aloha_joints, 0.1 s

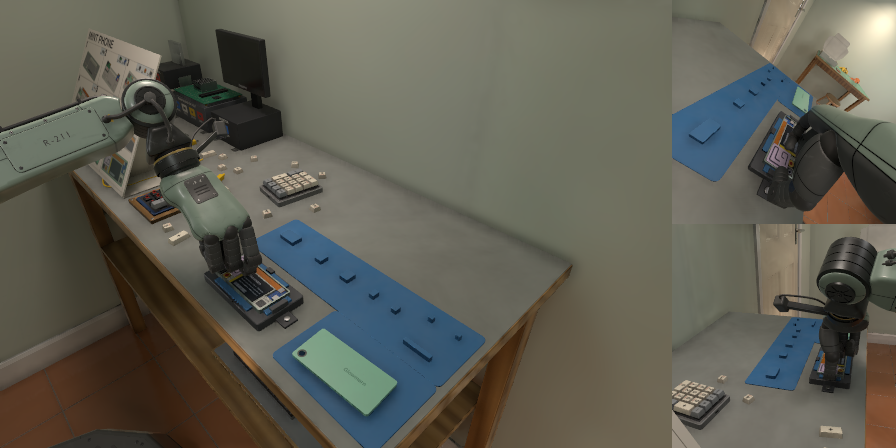R joints 17 -10 108 -37 -93 82, 377 -217 23, 2 -1 -100, -21 -98 1, 19, tips 22 29 128, 23 82 130, 8 53 83, -13 49 74. Torso joints 731. Camera 40 -660 461, 67 48 -56, 58 -82 -2
[0.290, -0.166, 1.891, -0.653, -1.631, 1.425, 0.16, 0.022, 0.029, 0.128, 0.023, 0.082, 0.130, 0.008, 0.053, 0.083, -0.013, 0.049, 0.074, 0.731]

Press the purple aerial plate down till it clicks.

[0.254, -0.184, 1.915, -0.645, -1.624, 1.477, 0.16, 0.022, 0.030, 0.128, 0.022, 0.083, 0.130, 0.008, 0.053, 0.088, -0.013, 0.048, 0.079, 0.731]
